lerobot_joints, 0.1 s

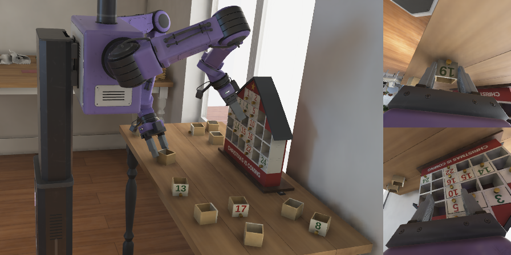R joints 119 14 56 109 50 78 -91, 524 -37 1021, 57 -12 -82, 21 98 0, 66. L joints 105 30 11 132 -42 39 -72, 299 133 809, 27 -51 -82, 88 47 0, 49. Torso joints 820. Base. Camera -223 -1455 1505, 35 88 -33, 93 -34 9
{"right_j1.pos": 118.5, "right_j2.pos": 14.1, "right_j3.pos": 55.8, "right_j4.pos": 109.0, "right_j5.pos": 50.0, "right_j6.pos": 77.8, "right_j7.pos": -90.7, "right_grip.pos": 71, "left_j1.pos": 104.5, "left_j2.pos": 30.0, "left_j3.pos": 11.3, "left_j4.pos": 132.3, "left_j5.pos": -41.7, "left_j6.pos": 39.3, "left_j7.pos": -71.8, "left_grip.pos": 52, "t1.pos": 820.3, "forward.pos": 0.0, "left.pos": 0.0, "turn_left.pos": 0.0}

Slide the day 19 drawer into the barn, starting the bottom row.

{"right_j1.pos": 118.4, "right_j2.pos": 13.7, "right_j3.pos": 54.7, "right_j4.pos": 109.5, "right_j5.pos": 50.2, "right_j6.pos": 85.5, "right_j7.pos": -82.6, "right_grip.pos": 71, "left_j1.pos": 104.5, "left_j2.pos": 29.2, "left_j3.pos": 11.3, "left_j4.pos": 132.3, "left_j5.pos": -40.8, "left_j6.pos": 39.6, "left_j7.pos": -72.0, "left_grip.pos": 42, "t1.pos": 820.4, "forward.pos": 0.2, "left.pos": 0.0, "turn_left.pos": 0.0}
